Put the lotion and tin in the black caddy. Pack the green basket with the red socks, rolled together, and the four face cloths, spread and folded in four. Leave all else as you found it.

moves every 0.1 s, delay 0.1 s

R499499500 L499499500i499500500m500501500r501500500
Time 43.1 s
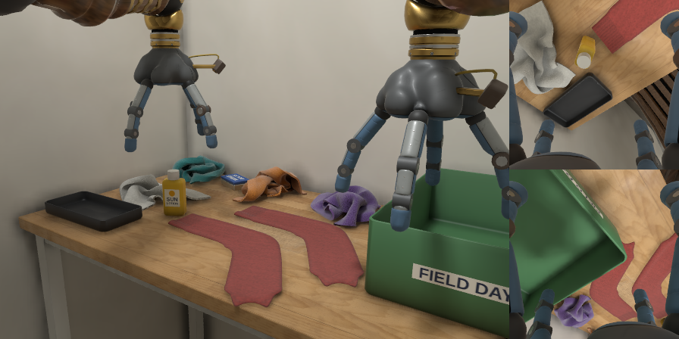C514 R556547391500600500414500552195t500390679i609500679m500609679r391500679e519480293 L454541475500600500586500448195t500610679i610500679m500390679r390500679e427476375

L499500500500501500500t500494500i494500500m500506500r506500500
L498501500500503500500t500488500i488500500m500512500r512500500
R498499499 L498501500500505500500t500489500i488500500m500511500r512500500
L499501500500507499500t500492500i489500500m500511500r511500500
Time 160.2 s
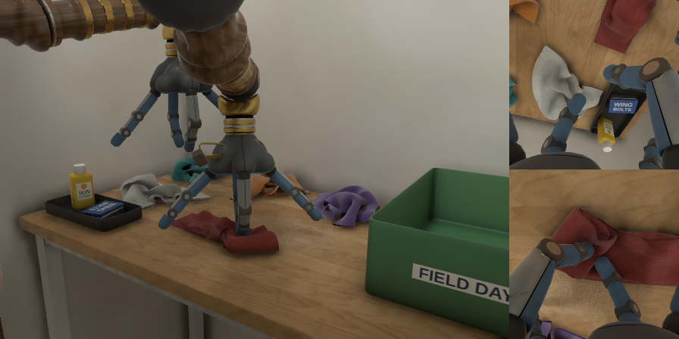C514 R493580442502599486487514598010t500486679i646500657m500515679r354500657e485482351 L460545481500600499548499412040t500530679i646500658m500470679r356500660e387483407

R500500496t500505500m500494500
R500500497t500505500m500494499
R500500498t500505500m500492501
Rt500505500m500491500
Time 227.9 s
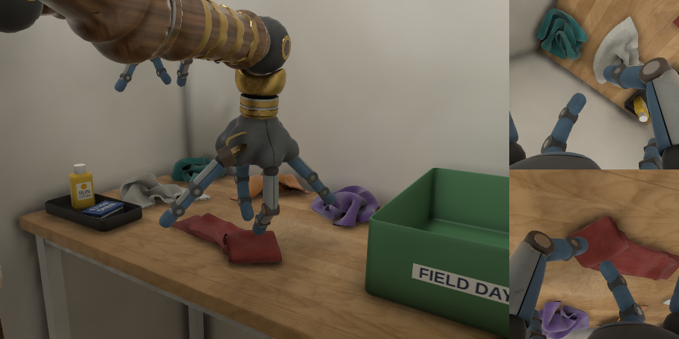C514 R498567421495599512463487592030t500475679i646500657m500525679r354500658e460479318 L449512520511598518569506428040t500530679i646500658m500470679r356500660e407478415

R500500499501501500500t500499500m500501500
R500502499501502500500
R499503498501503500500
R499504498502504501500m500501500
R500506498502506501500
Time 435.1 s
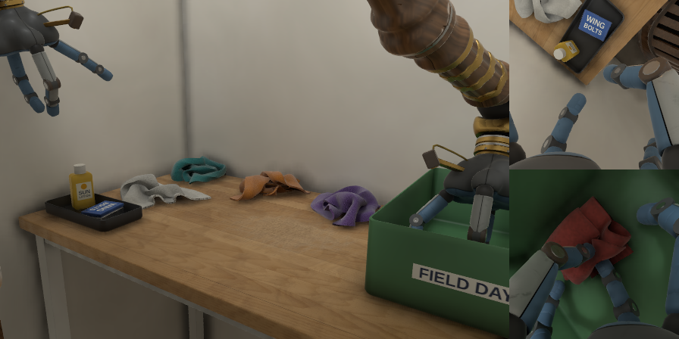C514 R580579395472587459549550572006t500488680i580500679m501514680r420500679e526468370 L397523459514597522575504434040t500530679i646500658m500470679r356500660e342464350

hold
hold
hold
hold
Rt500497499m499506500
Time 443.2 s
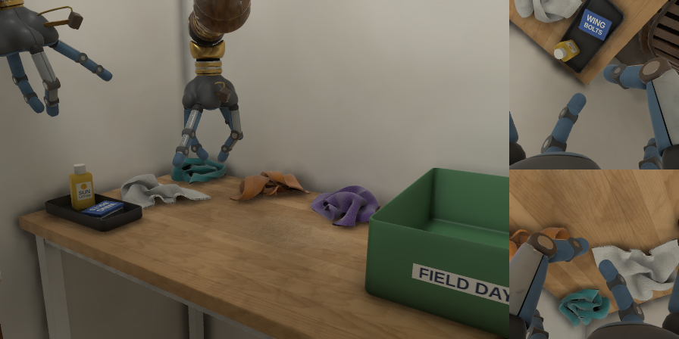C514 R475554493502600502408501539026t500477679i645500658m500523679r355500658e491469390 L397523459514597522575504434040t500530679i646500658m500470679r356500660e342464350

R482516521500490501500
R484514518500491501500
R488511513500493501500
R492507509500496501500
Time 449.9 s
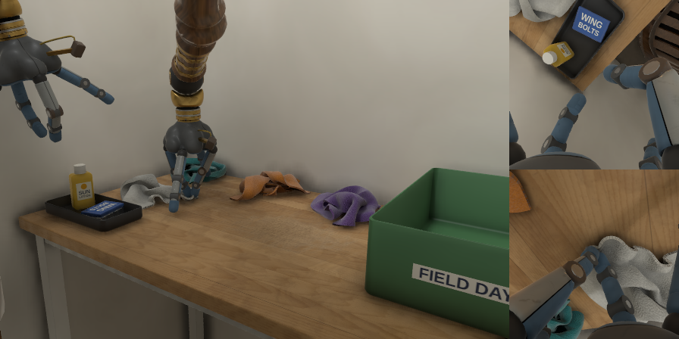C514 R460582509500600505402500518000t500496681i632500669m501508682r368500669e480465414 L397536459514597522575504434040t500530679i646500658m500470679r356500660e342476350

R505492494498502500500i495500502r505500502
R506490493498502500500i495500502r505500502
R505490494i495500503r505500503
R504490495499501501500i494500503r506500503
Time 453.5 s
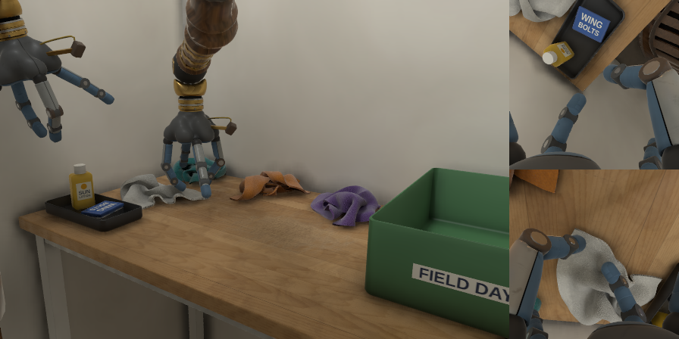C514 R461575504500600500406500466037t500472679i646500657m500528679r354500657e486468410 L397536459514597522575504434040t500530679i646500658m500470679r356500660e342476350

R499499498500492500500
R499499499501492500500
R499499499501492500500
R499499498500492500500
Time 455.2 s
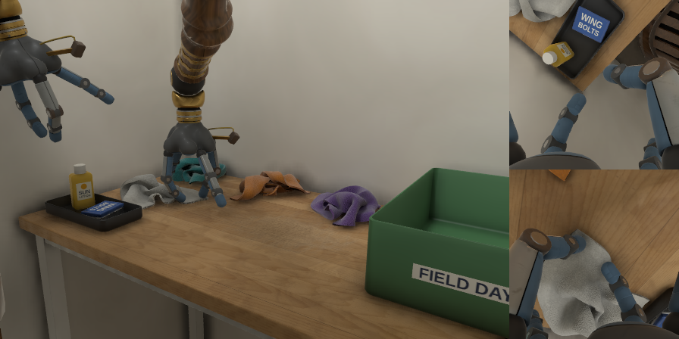C514 R460582504500600500418500443036t500472679i646500657m500528679r354500657e483465414 L397536459514597522575504434040t500530679i646500658m500470679r356500660e342476350

R499500497t500505500
Rt500505500m500495500
Rt500505500m500496500
R499500497t500505500m500495500
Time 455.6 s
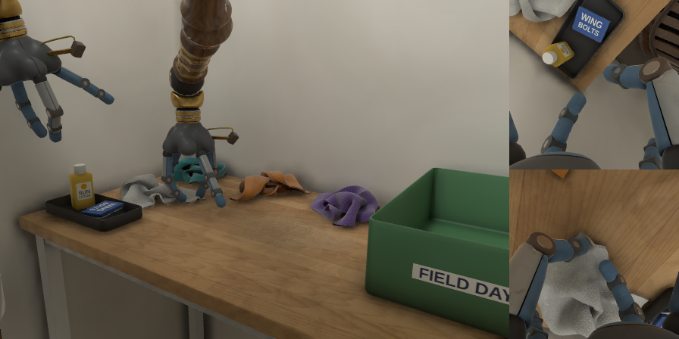C514 R460582504500600500418500443024t500478679i646500657m500522679r354500657e483465413 L397536459514597522575504434040t500530679i646500658m500470679r356500660e342476350

Rt500504500m500495500
R499500497t500505500m500495500
Rt500505500m500495500
R500501497t500505500m500495500
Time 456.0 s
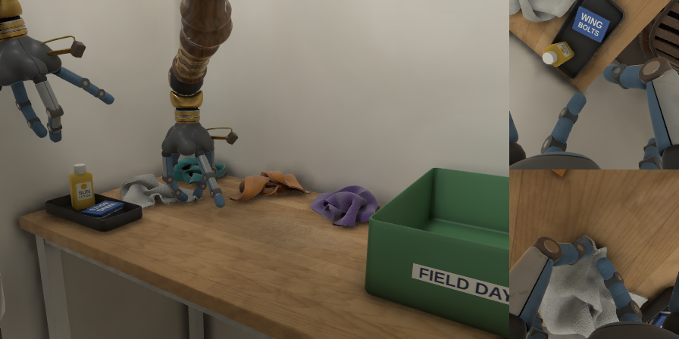C514 R459582504500600500418500443013t500484679i646500657m500517679r354500657e483466413 L397536459514597522575504434040t500530679i646500658m500470679r356500660e342476350

R499501497t500505500m500495500
R499500497t500505500m500495500
Rt500505500m500495500
Rt500506499m500494499
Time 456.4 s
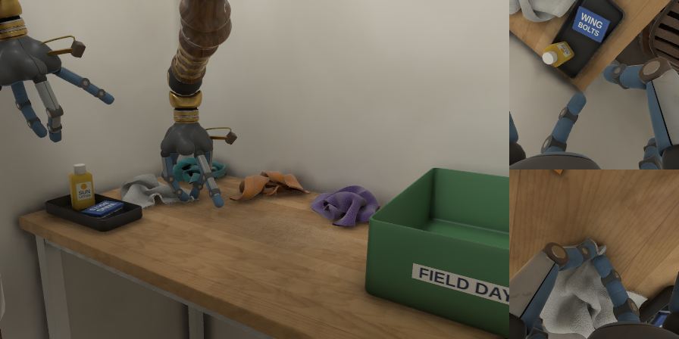C514 R459582503500600500418500443003t500490679i646500657m500512679r354500657e483466413 L397535459514597522575504434040t500530679i646500658m500470679r356500660e342476350

Rt500506497m500492496
Rt500515491i497500503m500478487r503500503
Rt500524485i493500506m500467477r507500506
Rt500526482i491500508m500464473r509500508
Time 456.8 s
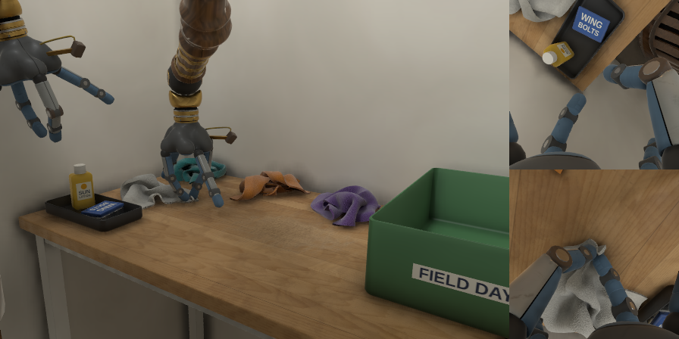C514 R458582503500600500418500443000t500492680i645500659m500510680r355500659e483466413 L397536459514597522575504434040t500530679i646500658m500470679r356500660e342476350

Ri492500506r508500506
Rt500524483i492500506r508500506
Rt500521485i493500505r507500505
hold
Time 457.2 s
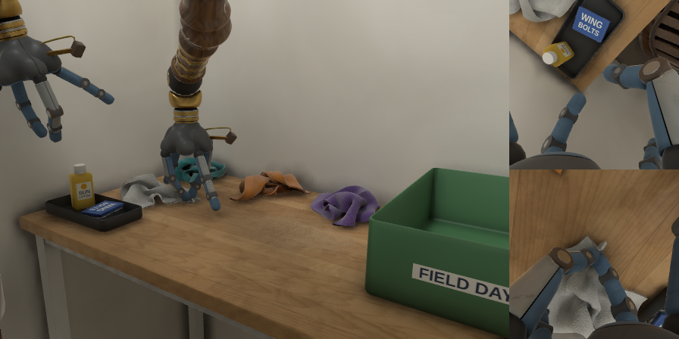C514 R458582503500600500418500443000t500496678i631500670m501507678r369500670e483466413 L397536459514597522575504434040t500530679i646500658m500470679r356500660e342476350

Rm499467475
R501500497500501500500i501500499r499500499
R502498496
R504496495500501500500
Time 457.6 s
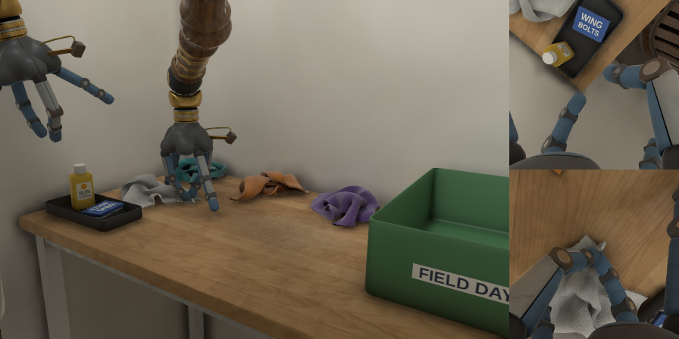C514 R459582503500600500418500443000t500495678i626500673m501508679r374500673e483466412 L397536459514597522575504434040t500530679i646500658m500470679r356500660e342476350

R505493495500502500500
R505490496500503500500
R506490495500503500500
R506491495500502500500
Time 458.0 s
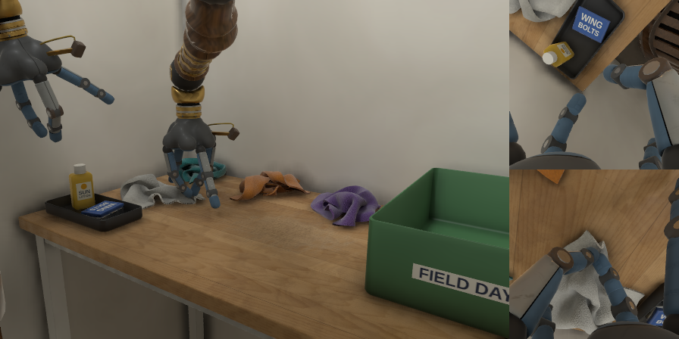C514 R461579502500600500416500446000t500495678i624500674m501508679r376500674e486469409 L397535459514597522575504434040t500530679i646500658m500470679r356500660e342476350

R505491496500502500500
R504492496
R503494498500501500500
hold
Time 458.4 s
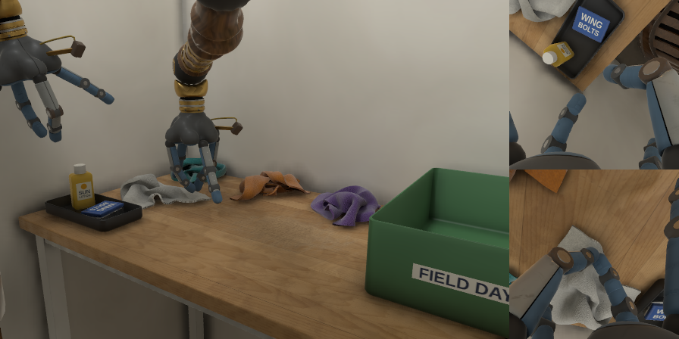C514 R463575500500600500415500448000t500495678i624500674m501508679r376500674e489472405 L397535459514597522575504434040t500530679i646500658m500470679r356500660e342476350

R501499498
hold
Rt500518488i502500499m499472479r498500499
Rt500512491i499500500m499481486r501500500
Rt500503497i498500501m499489492r502500501
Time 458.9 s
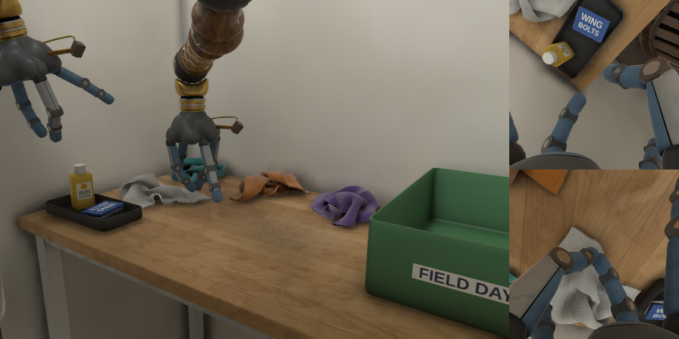C514 R463575500500600500414500448000t500495678i624500674m501508679r376500674e489472405 L397535459514597522575504434040t500530679i646500658m500470679r356500660e342476350

Rt500472508i495500502m499523506r505500502
Rt500435511i491500503m499569510r509500503
Rt500413505m499588506
Rt500430495i492500502m500577495r508500502
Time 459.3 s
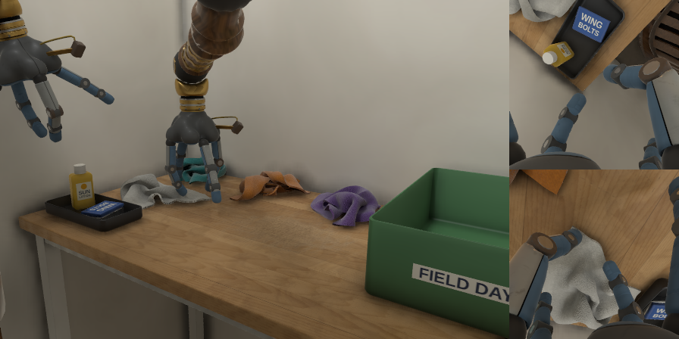C514 R463575500500600500414500448082t500448689i615500678m500550689r385500678e489472405 L397535459514597522575504434040t500530679i646500658m500470679r356500660e342476350

Rt500466493
Rt500481493m500521492
Rm500508496
hold
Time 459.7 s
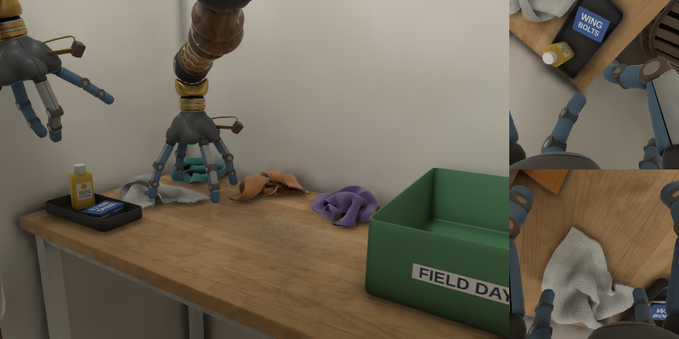C514 R463575500500600500414500448195t500393681i610500679m500608680r390500679e489472405 L397535459514597522575504434040t500530679i646500658m500470679r356500660e342476350

Rt500501499i499500500m500500499r501500500
R500499500t500510500i494500500m500493500r506500500
R499499501t500513500i489500500m500488500r511500500
R497498503500499500500t500511500i489500500m500489500r511500500
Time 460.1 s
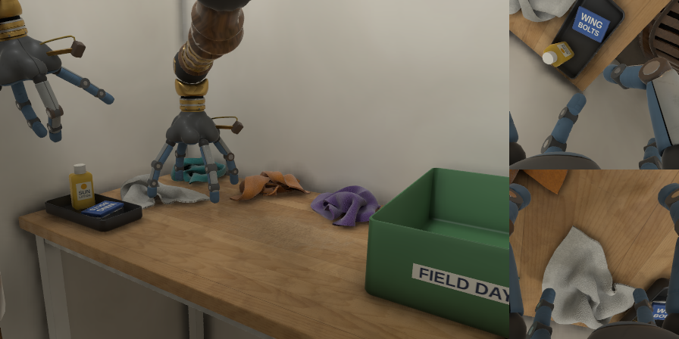C514 R463575501500600500414500448189t500396679i605500679m500605679r395500679e489472405 L397535459514597522575504434040t500530679i646500658m500470679r356500660e342476350

R496498504t500507499i489500499m500490499r511500499
R496498505500498500500t500505500i489500500m500489500r510500500
R496499505t500504500i489500500m500489500r511500500
R495498506501498500500t500506500i488500500m500488500r512500500
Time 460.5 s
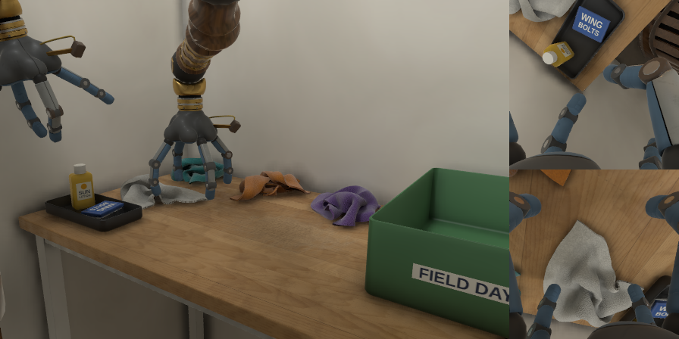C514 R461575503500600499415500447166t500406679i592500679m500592679r408500679e487470408 L397536459514597522575504434040t500530679i646500658m500470679r356500660e342476350

R495498506501498500500t500507500i489500500m500489500r511500500
R496498505500498500500t500508500i489500500m500489500r511500500
R496498505500498501500t500508500i488500500m500488500r512500500
R497498504t500509500i488500500m500488500r512500500
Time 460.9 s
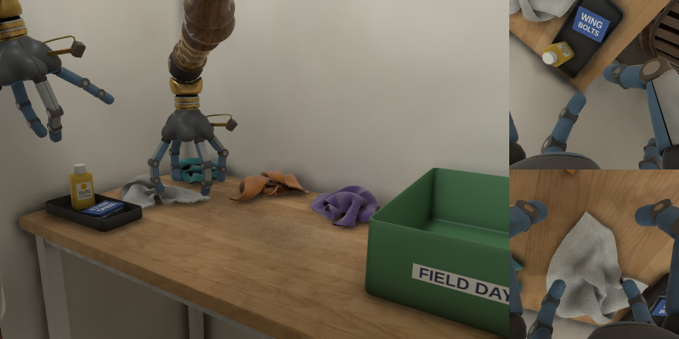C514 R459575506500600500417500444141t500416679i576500679m500577679r424500679e485466412 L397535459514597522575504434040t500530679i646500658m500470679r356500660e342476350

R498499502500499500500t500509500i488500500m500488500r512500500
Rt500509500i488500500m500488500r512500500
R500499499t500509500i488500500m500488500r512500500
Rt500511500i488500500m500488500r512500500
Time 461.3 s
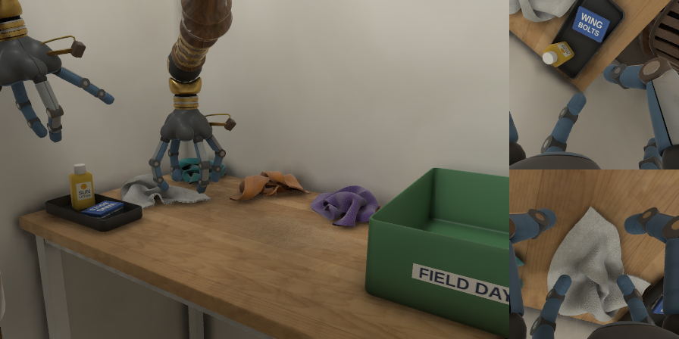C514 R458575508500600499418499443115t500428679i561500679m500562679r438500679e483464415 L397536459514597522575504434040t500530679i646500658m500470679r356500660e342476350

Rt500512500i488500500m500488500r512500500
Rt500512500i487500500m500487500r513500500
Rt500512500i487500500m500487500r513500500
Rt500513500i487500500m500487500r513500500
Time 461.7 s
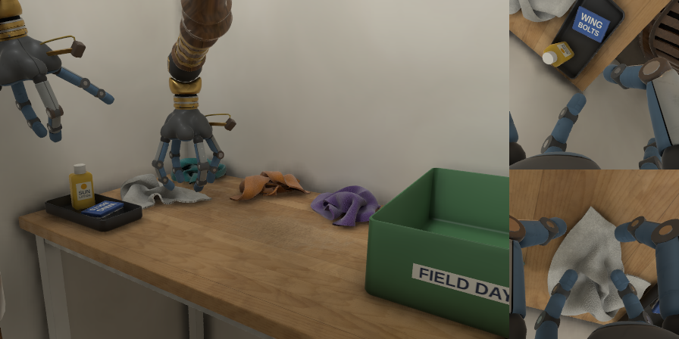C514 R458575508500600499418499443085t500442679i546500679m500547679r453500679e483464415 L397535459514597522575504434040t500530679i646500658m500470679r356500660e342476350

R501498498t500513500i494500500m500489500r507500500
Rt500513500i494500500m500494500r506500500
Rt500513500i496500500m500496500r504500500
R500499498t500504498i492500497m500493497r508500497
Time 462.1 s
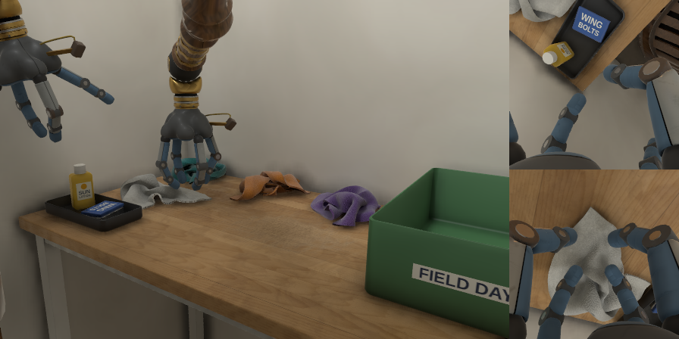C514 R458574508500600499418499443056t500459679i536500679m500535679r464500679e483464415 L397536459514597522575504434040t500530679i646500658m500470679r356500660e342476350

Rt500501500i498500500m500499500r502500500
Rt500502499i497500499m500498499r503500499
R500501499t500510497i490500496m500490496r510500496
R500504499t500515494i481500491m500481491r519500491
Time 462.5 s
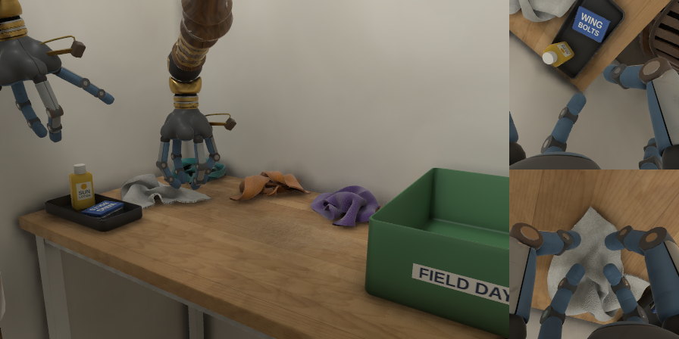C514 R458575508500600499418499443047t500464678i532500678m500531678r468500678e483464415 L397536459514597522575504434040t500530679i646500658m500470679r356500660e342476350

R500505498t500500502i504500502m500504502r496500502
R501507498t500494504
R501508499i513500505r487500505
R500508499
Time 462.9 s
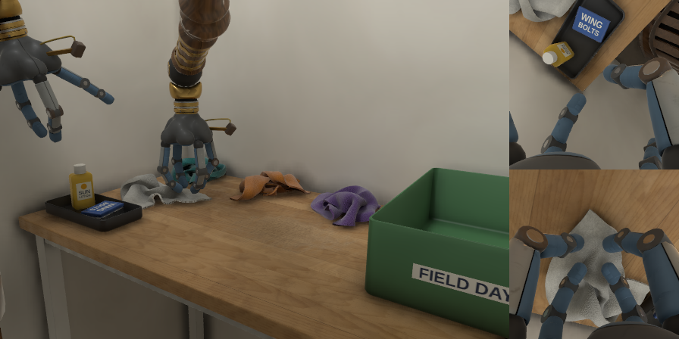C514 R458577507500600499418499443040t500469678i528500677m500528677r471500677e482463416 L397536459514597522575504434040t500530679i646500658m500470679r356500660e342476350

R500507499m500502500
R500507498
R500505498
R501502498
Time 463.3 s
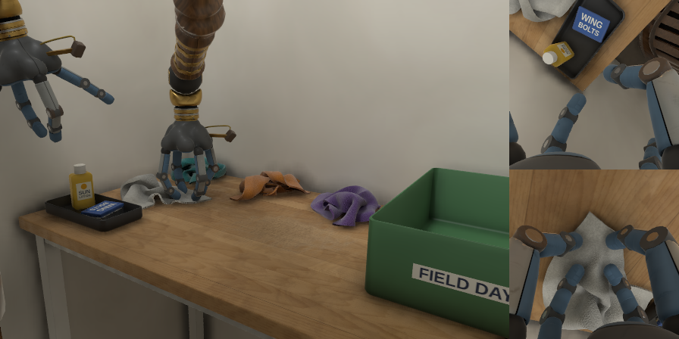C514 R458582508500600499418499443047t500466679i534500679m500533679r466500679e478459419 L397536459514597522575504434040t500530679i646500658m500470679r356500660e342476350

hold
R500500498
hold
hold
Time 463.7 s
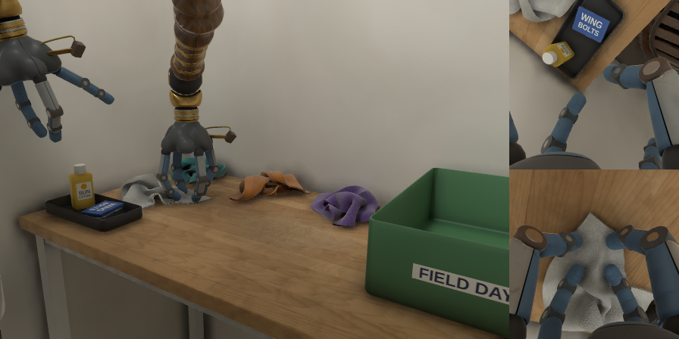C514 R458582508500600500418499443047t500467679i534500679m500534679r466500679e477458420 L397535459514597522575504434040t500530679i646500658m500470679r356500660e342476350

Rt500504499i497500500m500497500r503500500
Rt500505500i496500500m500495500r504500500
Rt500505500i496500500r504500500
Rt500504500i496500500m500495500r504500500
Rt500505500i496500500m500495500r504500500
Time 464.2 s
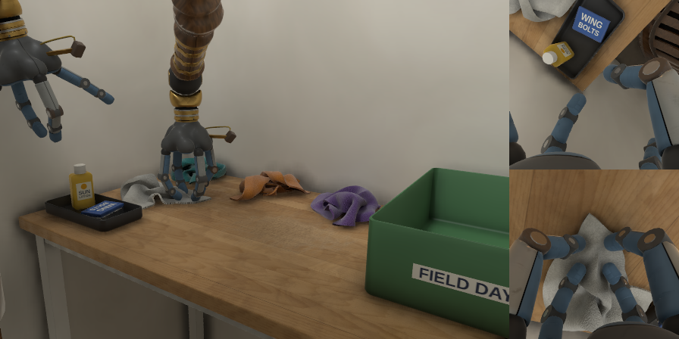C514 R458582508500600500418499443038t500472679i530500679m500530679r470500679e477458420 L397536459514597522575504434040t500530679i646500658m500470679r356500660e342476350

Rt500505500i496500500m500495500r504500500
Rt500505500i495500500m500495500r505500500
Rt500505500i495500500m500494500r505500500
Rt500505500i495500500m500494500r505500500
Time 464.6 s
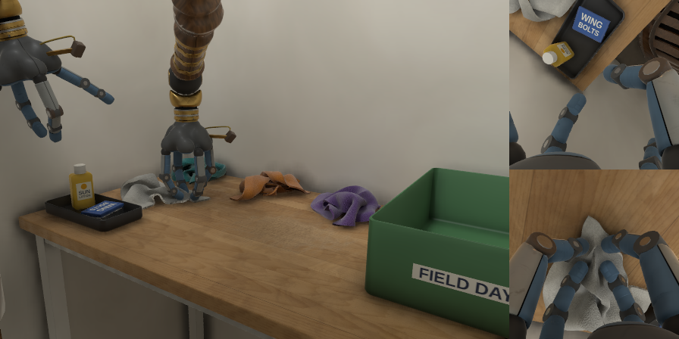C514 R458582508500600500418499443028t500477679i526500679m500525679r474500679e477458420 L397535459514597522575504434040t500530679i646500658m500470679r356500660e342476350

Rt500505500i495500500m500494499r505500500
Rt500505500i495500500m500493499r505500500
Rt500505500i495500500m500494499r506500500
Rt500506499i495500500m500494499r506500499
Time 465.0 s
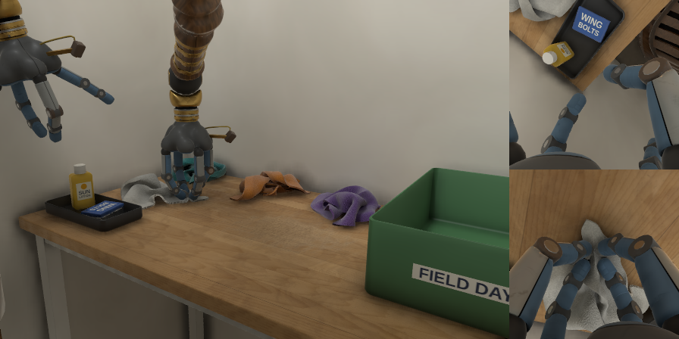C514 R458582508500600500418499443017t500483680i520500679m500519680r479500680e477458420 L397536459514597522575504434040t500530679i646500658m500470679r356500660e342476350

Rt500507499i494500500m500493499r507500499
Rt500502499i494500500m499497499r508500499
Ri492499498r506500498
Ri491499498r503500498
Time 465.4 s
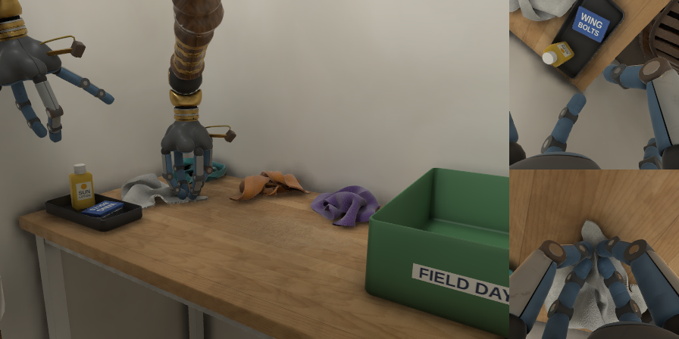C514 R458582508500600500418499443014t500484681i517501681m501518681r482500681e477458420 L397535459514597522575504434040t500530679i646500658m500470679r356500660e342476350

Rt500507497i493499496m499491496r508500495
Rt500510495i489500493m499487493r513500493
Rt500512494i487500491m500485492r516500492
Rt500511495i487499493
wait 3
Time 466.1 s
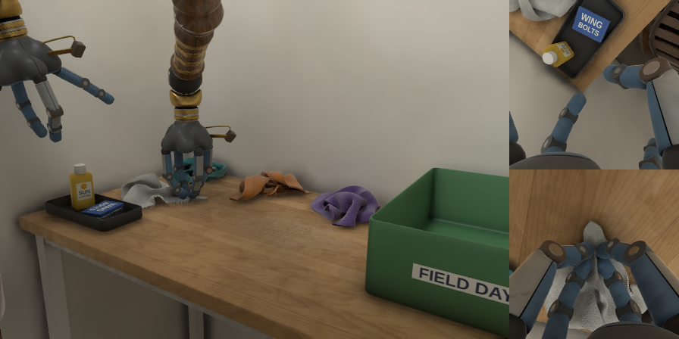C514 R458582508500600500418499443011t500486680i515502680m501517680r483500680e477458420 L397536459514597522575504434040t500530679i646500658m500470679r356500660e342476350

hold
hold
hold
hold
hold
hold
hold
hold
Rm499486493
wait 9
Rt500515491i479498487m499478487r523499487
Rt500522486i469498479m499468479r533499478
Rt500525483i466498475m499465475r536500474
hold
Rm499466476
Rt500524484r535500475
hold
R502500496
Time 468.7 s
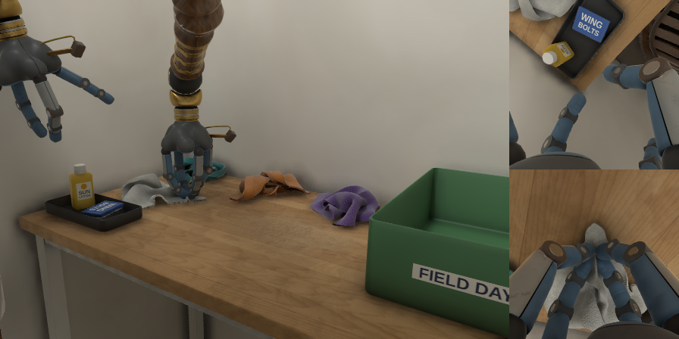C514 R458582508500600500418499443008t500487679i514503679m501515679r484500680e477458420 L397535459514597522575504434040t500530679i646500658m500470679r356500660e342476350

R502498495500501500500
R503496495
R505494495500502500500
R505493494
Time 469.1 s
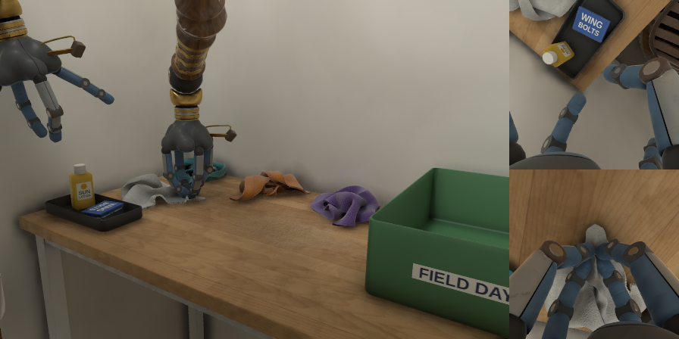C514 R458581507500600499417499444007t500487679i514503679m501514679r484500680e479461418 L397536459514597522575504434040t500530679i646500658m500470679r356500660e342476350

R506492494500502500500m498468477
R506491494500503500500
R506492494500503500500
R506492493500502500500
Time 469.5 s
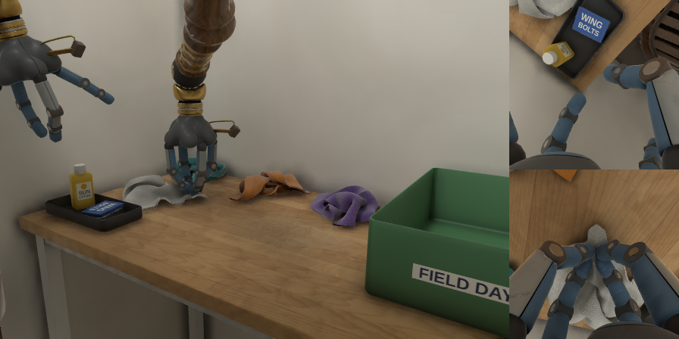C514 R461578505500600500415500447006t500488679i513504679m502513678r485500680e485466413 L397535459514597522575504434040t500530679i646500658m500470679r356500660e342476350

R506492493500502500500
R506493494500503500500
R505495494
R505496495500502500500
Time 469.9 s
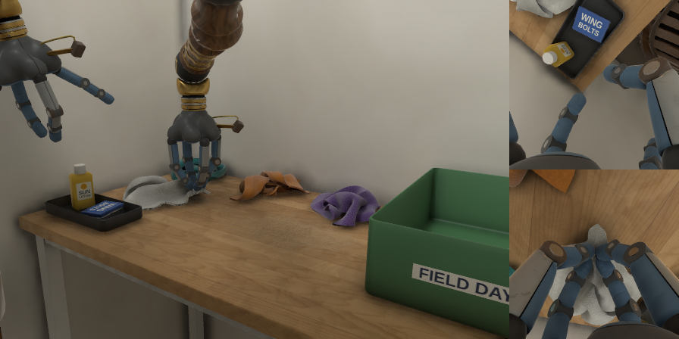C514 R463575503500600500413500450006t500488679i513504679m502513678r485500680e488470408 L397535459514597522575504434040t500530679i646500658m500470679r356500660e342476350

R503497496
hold
R501499499
hold
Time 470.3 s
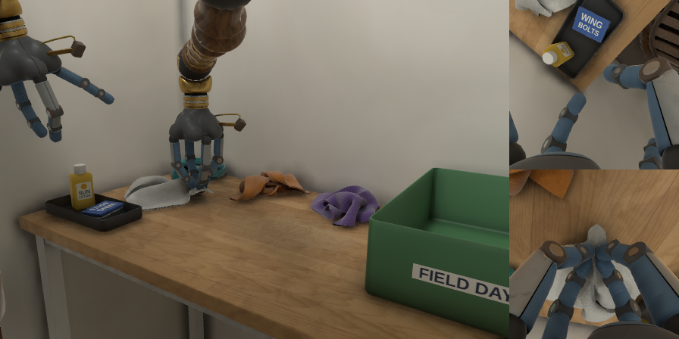C514 R465574502500600500412499452006t500488679i513504679m502513678r485500680e490471406 L397535459514597522575504434040t500530679i646500658m500470679r356500660e342476350

hold
R503499496500501500500
R507499492500502500500
R511499489500502500500
R513500487500503500500
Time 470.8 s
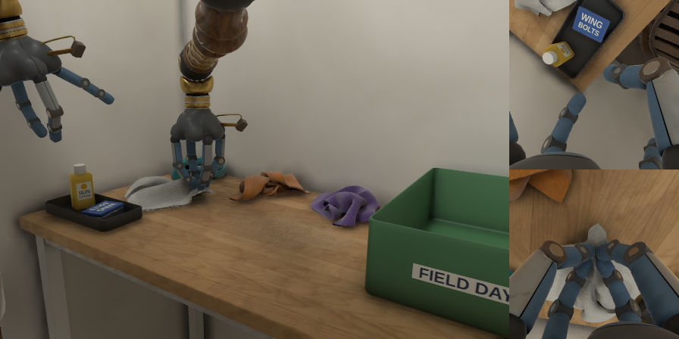C514 R466574501500600500412500453006t500488679i513504679m502513678r485500680e491473404 L397536459514597522575504434040t500530679i646500658m500470679r356500660e342476350

R515500485500504500500
R517500484500504500500
R518500484500504500500
R517501483500505500500
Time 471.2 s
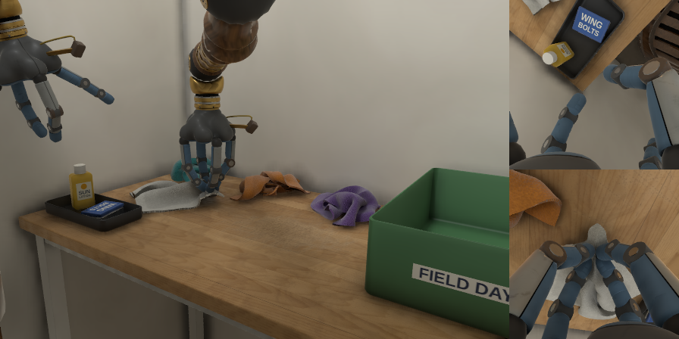C514 R473574495499600500409499458006t500488679i514503679m503513678r485500679e494478396 L397535459514597522575504434040t500530679i646500658m500470679r356500660e342476350

R517500483500505500500
R517500483500504499500
R517500483500504499500
R516500483500505500500
